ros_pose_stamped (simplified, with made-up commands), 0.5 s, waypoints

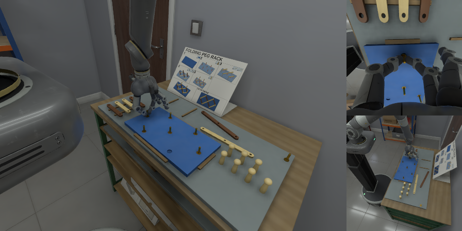R 541 162 67, 10 -1 -100, 97 -20 10, 3, tips 0 -15 176, 30 95 176, 0 11 178, -30 94 176. Base. Camera 67 -306 493, 69 46 -56, 59 -80 6
pose: {position: {x: 0.5412, y: 0.1619, z: 0.0671}, orientation: {x: 0.775, y: 0.630, z: 0.033, w: 0.036}}
gripper: {position: 0.0027}
thumb: {thumb_x: 0.0000, thumb_y: -0.0146, thumb_z: 0.1755}
index: {index_x: 0.0303, index_y: 0.0947, index_z: 0.1761}
middle: {middle_x: 0.0000, middle_y: 0.0114, middle_z: 0.1779}
ring: {ring_x: -0.0303, ring_y: 0.0942, ring_z: 0.1759}
base: {forward: 0.0000, left: 0.0000, turn_left: 0.000}

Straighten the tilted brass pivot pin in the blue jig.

pose: {position: {x: 0.5412, y: 0.1619, z: 0.0611}, orientation: {x: 0.775, y: 0.630, z: 0.034, w: 0.037}}
gripper: {position: 0.0000}
thumb: {thumb_x: 0.0000, thumb_y: -0.0067, thumb_z: 0.1726}
index: {index_x: 0.0303, index_y: 0.0945, index_z: 0.1762}
middle: {middle_x: 0.0000, middle_y: -0.0005, middle_z: 0.1726}
ring: {ring_x: -0.0303, ring_y: 0.0944, ring_z: 0.1758}
base: {forward: 0.0000, left: 0.0000, turn_left: -0.001}
